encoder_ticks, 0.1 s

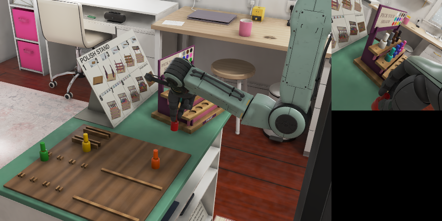R joints 30 -6 112 -37 -94 83, 359 -303 121, 13 -7 -99, -45 -89 1, 6, tips 19 43 148, 31 67 150, 8 68 149, -13 50 68. Torso joints 706. Base. Camera 480 900 803, -6 -87 -48, -100 6 2
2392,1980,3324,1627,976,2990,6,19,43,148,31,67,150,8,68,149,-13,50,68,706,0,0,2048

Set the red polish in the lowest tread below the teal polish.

2481,1988,3336,1635,1010,2904,0,21,54,145,29,61,148,8,62,147,-13,52,67,706,0,0,2048
